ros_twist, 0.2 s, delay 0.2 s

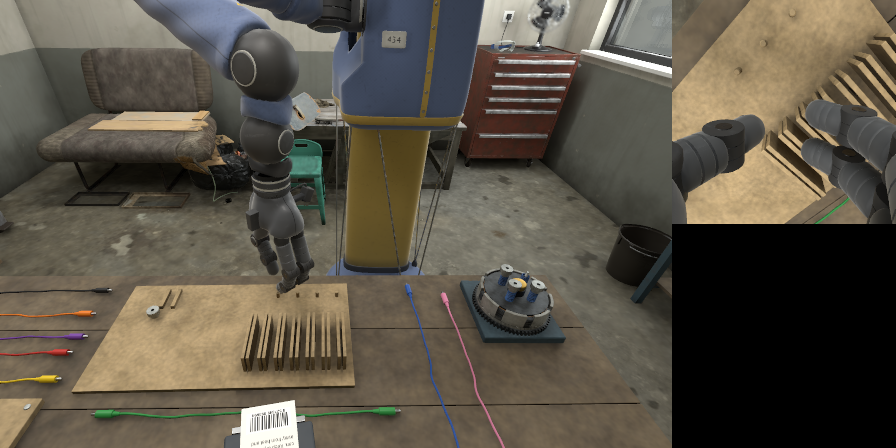R 744 -300 130, 1 0 -100, 71 71 1, 27, tips 0 -25 176, 15 24 178, -15 24 179. Base. Camera 1228 -190 579, -82 -1 -57, -2 100 1

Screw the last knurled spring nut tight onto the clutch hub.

twist: {linear: {x: 0.003, y: -0.242, z: -0.031}, angular: {x: -0.01, y: 0.02, z: 0.16}}
gripper: {position: 0.027}
thumb: {thumb_x: 0.000, thumb_y: 0.000, thumb_z: 0.000}
index: {index_x: 0.000, index_y: 0.000, index_z: 0.000}
middle: {middle_x: 0.000, middle_y: 0.000, middle_z: 0.000}
cmd_vel: {linear: {x: 0.000, y: 0.000}, angular: {z: 0.00}}
